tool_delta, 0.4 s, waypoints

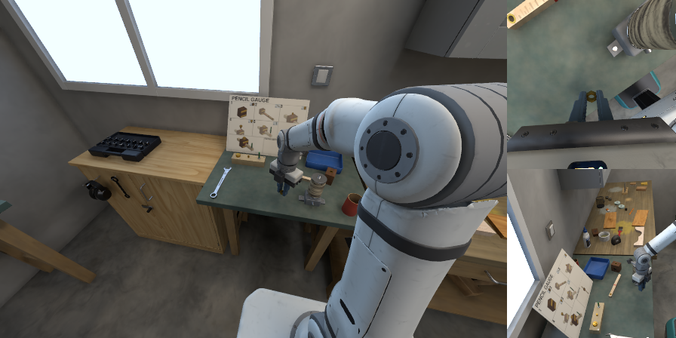R 113 494 443, 0 100 -1, 69 -1 -73, 16. Camera 558, 0 65 76, 100 0 0

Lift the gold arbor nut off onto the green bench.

R499500549500500500484
